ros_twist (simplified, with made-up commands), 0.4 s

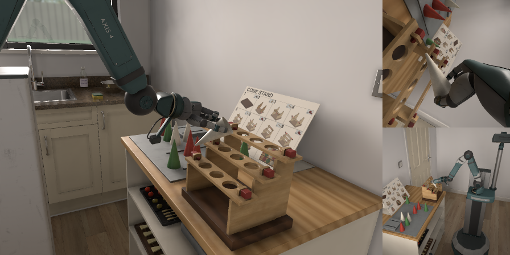R 39 -551 254, -58 -75 -33, 79 -61 1, 29, tips 15 16 124, 15 77 125, 7 44 71. Base. Camera -538 -133 473, 83 -46 -31, -48 -88 4

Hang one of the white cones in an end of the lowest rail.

twist: {linear: {x: -0.196, y: 0.009, z: 0.038}, angular: {x: -0.63, y: 0.59, z: -0.29}}
gripper: {position: 0.027}
thumb: {thumb_x: 0.000, thumb_y: 0.000, thumb_z: 0.000}
index: {index_x: 0.000, index_y: 0.000, index_z: 0.000}
middle: {middle_x: 0.000, middle_y: 0.000, middle_z: 0.000}
cmd_vel: {linear: {x: 0.000, y: 0.000}, angular: {z: 0.000}}
